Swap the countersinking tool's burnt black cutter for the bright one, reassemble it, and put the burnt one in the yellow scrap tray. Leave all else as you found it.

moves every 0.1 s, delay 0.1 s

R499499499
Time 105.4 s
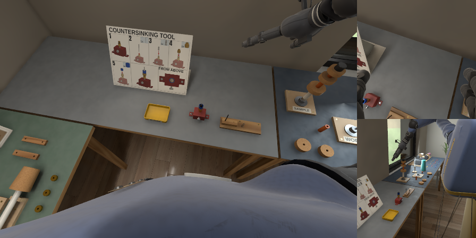C563 R580600380488583554599505515152t500408677i515590678m485590678e680497283

R499496499
R498491499e504500496
R498484498e504492497
R498478499e504486497
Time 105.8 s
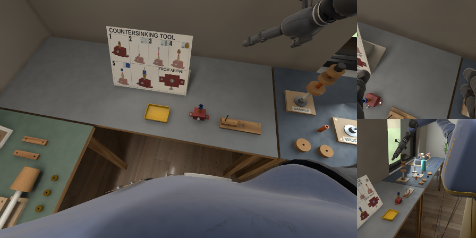C563 R580599380488583554599505515152t500408677i515590678m485590678e680497283

R498473499e504485495
R499474499e504486494
R499476498e504487495
R499478499e504487497
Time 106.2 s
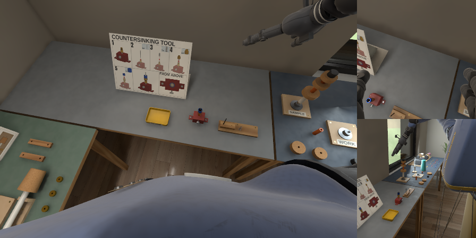C563 R580598380488583554599505515152t500408677i515590678m485590678e680497282

R499477499e504486497
R499476499e504484496
R498475498e504484496
R498476498e504485497
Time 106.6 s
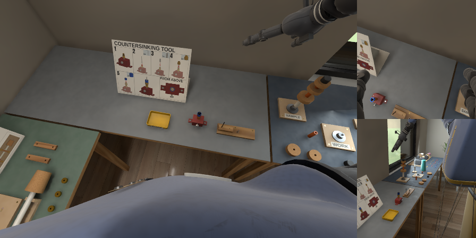C563 R580598380488583554599505515152t500408677i515590678m485590678e680496282

R498476499e504486496
R499479499e504488496
R499481499e505489497
R499485499e505490498
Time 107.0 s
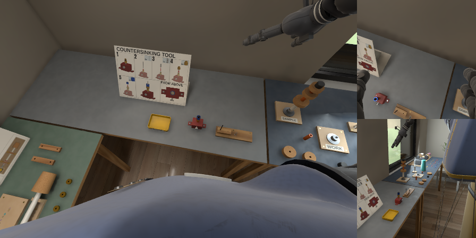C563 R580598380488583554599505515152t500408677i515590678m485590678e680497282

R498490499
hold
hold
hold
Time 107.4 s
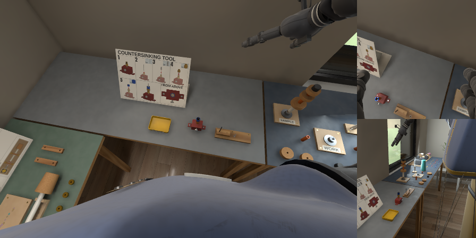C563 R580599380488583554599505515152t500408677i515590678m485590678e680497283

R499498498
hold
hold
hold
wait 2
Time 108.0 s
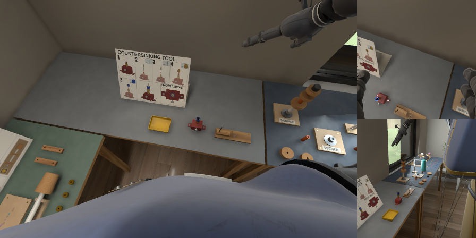C563 R580599380488583554599505515152t500408677i515590678m485590678e680497283

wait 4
R499499499t500501500i500499500m500499500
R502502499498501499500t500509500i500491500m500491500
R507506499496503498500t500512500i500488500m500488500
R514513500493506497500t500511499i500489499m500489499
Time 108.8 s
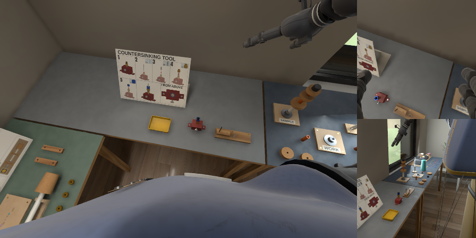C563 R581601380490585552599504513142t500417677i515581679m485581679e679495284

R520519499490508497500t500508499i500490499m500490499
R529524495487510496500t500507500i500489500m500489500
R538526491487512496500t500506500i500488500m500488500
R547528484488514496500t500506500i500488500m500488500e508514496
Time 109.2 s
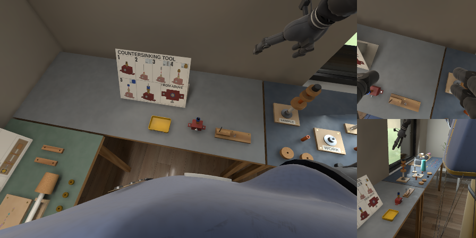C563 R595612378501593537600500498119t500427677i515568678m485568678e676492288

R551527478490515497500t500507500i500488500m500488500e516526486
R552526472492516498500t500508500i500488500m500488500
R550524468492516499500t500509500i500488500m500488500
R539518470493514501500t500509500i500488500m500488500
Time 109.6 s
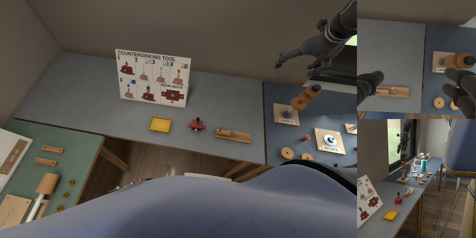C563 R617624367508597524597497476095t500436677i515553678m485553678e684506278

R528512474494513502500t500509500i500488500m500488500
R523509476494513502500t500509500i500488500m500488500
R516504481494511502500t500509500i500488500m500488500e511541481
R508499487495508502500t500511500i500488500m500488500e507530488
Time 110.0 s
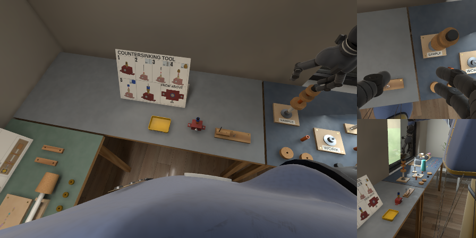C563 R627628358507599514591500460069t500447677i515539678m485539678e691525267

R505496491496507502500t500512500i500488500m500488500e504517491
R504495492497507502500t500512500i500495500m500495500e503512491
R504495492497507503500t500512500i500495500m500495500e502511491
R503496492497507503500t500512500i500496500m500496500e501503492
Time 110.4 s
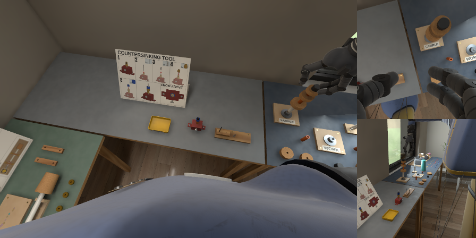C563 R630628354503600509587502450045t500462677i515529678m485529678e692530263

R503493491496508504500t500505500i500499500m500499500e500491491
R504489490496511505500t500508498i500492498m500492498e498473487
R504486490496513506500t500504500i500499500m500499500e495458485
R504484488495515507500t500508498i500495499m500495499e492448483
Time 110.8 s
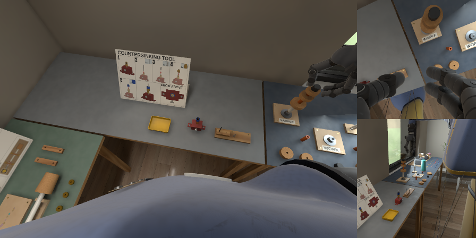C563 R632624350497600503578504437029t500471676i515523677m485523677e691520258

R505480485495518510500t500500501i500502501m500502501e490449476
R506479482495520512500t500500501e491458468
R507480481495521513500t500499501i500503501m500503501e493470464
R506483480495521513500
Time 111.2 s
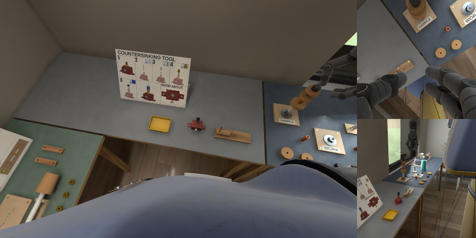C563 R634617343482598499556509418030t500472677i515525678m485525678e688502246

R505487480495522514500
R503491479496521514500
R501494479497521515500
R500498478497520515500
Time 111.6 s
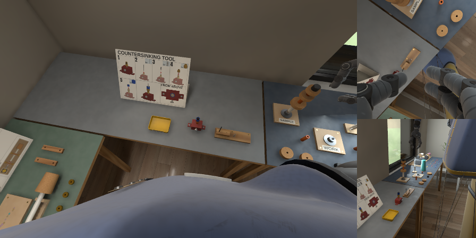C563 R635613335462593502525512404030t500473677i515525678m485525678e684495230

R499502478497520516500
R496506479497520517500
R493510479498519517500
R489515480498518517500
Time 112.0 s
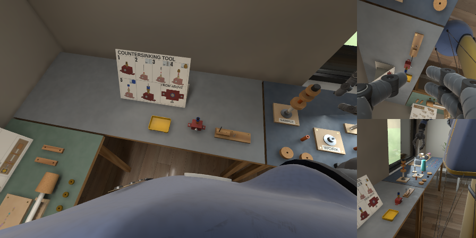C563 R634615327443582511494510401030t500473677i515525678m485525678e682496214

R485519482498518518500
R480522486498518518500
R476524490498519518500
R472527494497519518500
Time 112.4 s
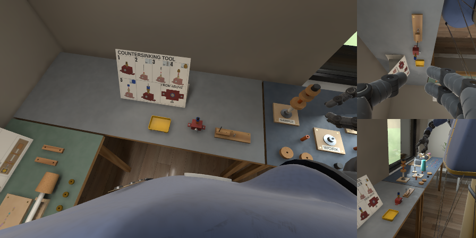C563 R626624322429565526466500406030t500473677i515525678m485525678e682504203

R467530499496518517500e508533492
R462532505494518516500e510537504
R458534512491519515500e513537514
R456535517489519513500
